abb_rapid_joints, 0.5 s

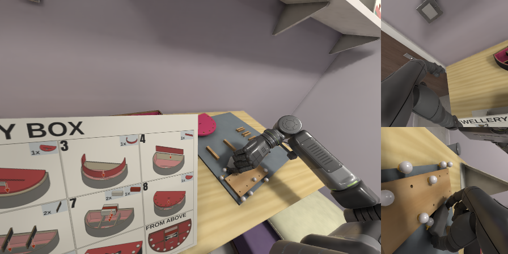R joints 133 115 -100 110 133 -94 -122, 331 -437 23, 52 24 -82, -41 91 0, 37, tips 15 11 124, 15 83 126, 6 43 70, -10 40 62, -21 39 56. L joints 150 17 -67 69 86 -115 51, 510 84 405, 0 0 -100, -100 0 0, 96, tips 15 12 123, 23 -106 124, 6 -106 125, -10 -40 66, -21 -39 60. Torso joints 95. Base. Head -38 22. Camera 229 -60 388, 57 -57 -59, -59 -78 19
T_ROB_R: MoveAbsJ [133.4,114.8,-100.3,110.0,133.0,-93.7,-122.4], vmax, fine, tool0;
T_ROB_R: g_MoveTo 37.2;
T_ROB_R: Set_thumb [15.2,10.9,124.4];
T_ROB_R: Set_index [15.4,82.8,125.6];
T_ROB_R: Set_middle [6.3,43.3,69.9];
T_ROB_R: Set_ring [-9.6,40.0,61.9];
T_ROB_R: Set_little [-21.2,39.3,55.9];
T_ROB_L: MoveAbsJ [150.5,17.4,-66.9,68.8,85.6,-114.7,51.5], vmax, fine, tool0;
T_ROB_L: g_MoveTo 96.0;
T_ROB_L: Set_thumb [15.1,12.3,123.0];
T_ROB_L: Set_index [23.2,-105.6,124.3];
T_ROB_L: Set_middle [5.9,-106.2,125.3];
T_ROB_L: Set_ring [-9.7,-39.8,66.5];
T_ROB_L: Set_little [-21.0,-39.0,59.9];
Set_torso [95.3];
Set_base [0.0,0.0,0.0];
Set_head [-38.4,22.2];

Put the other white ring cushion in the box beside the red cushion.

T_ROB_R: MoveAbsJ [133.5,114.1,-98.1,109.7,133.9,-95.0,-120.7], vmax, fine, tool0;
T_ROB_R: g_MoveTo 20.9;
T_ROB_R: Set_thumb [15.0,16.6,124.4];
T_ROB_R: Set_index [15.3,77.0,125.6];
T_ROB_R: Set_middle [6.3,44.3,66.2];
T_ROB_R: Set_ring [-10.5,41.7,59.1];
T_ROB_R: Set_little [-21.0,40.2,54.7];
T_ROB_L: Set_thumb [15.0,12.0,123.1];
T_ROB_L: Set_index [22.6,-105.7,124.2];
T_ROB_L: Set_middle [5.5,-106.2,125.3];
T_ROB_L: Set_ring [-9.8,-39.8,66.3];
T_ROB_L: Set_little [-21.4,-39.2,60.2];
